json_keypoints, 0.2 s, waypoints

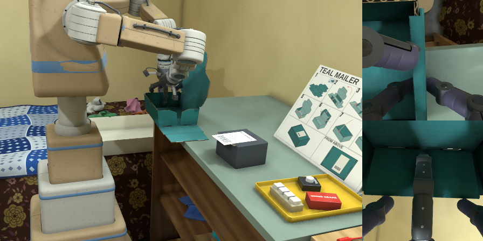R 387 146 906, 3 82 -57, -100 4 0, 75, tips 0 -42 147, 0 49 147. L 388 160 851, 0 0 -100, 4 100 0, 5, tips 0 10 144, 0 -11 146. Base. Camera -111 -1331 1336, 35 87 -34, 94 -35 5
{"right": {"points": [383.5, 47.0, 974.4, 434.7, 143.7, 905.9, 340.0, 147.5, 906.2], "thumb": [0.0, -42.2, 146.7], "index": [0.0, 49.2, 147.5]}, "left": {"points": [388.2, 159.6, 970.6, 388.9, 171.9, 850.6, 388.0, 147.3, 850.6], "thumb": [0.0, 9.8, 144.0], "index": [0.0, -11.5, 145.9]}, "base": [0.0, 0.0, 0.000]}

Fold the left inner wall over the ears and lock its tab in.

{"right": {"points": [382.5, 45.8, 959.4, 421.8, 142.2, 890.1, 351.4, 145.2, 890.1], "thumb": [0.0, -34.5, 145.6], "index": [0.0, 31.1, 145.6]}, "left": {"points": [388.5, 160.0, 968.7, 388.9, 169.4, 848.6, 388.1, 149.4, 848.7], "thumb": [0.0, 4.0, 141.8], "index": [0.0, -2.6, 142.7]}, "base": [0.2, 0.6, 0.000]}
